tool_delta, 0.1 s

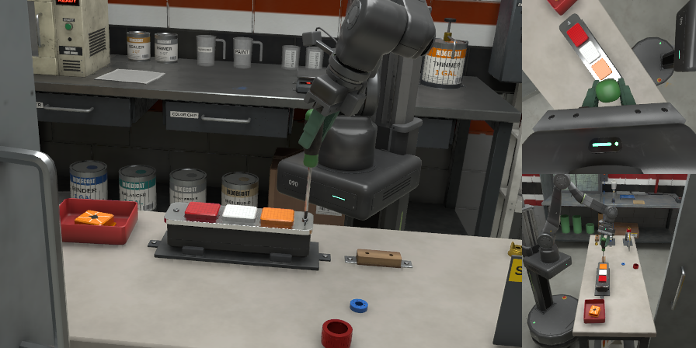R 104 312 1005, -32 92 24, 58 0 81, 32. Base. Camera 546, 2 36 93, 100 -5 0

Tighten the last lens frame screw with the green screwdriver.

R502500496508500480491 B500500500
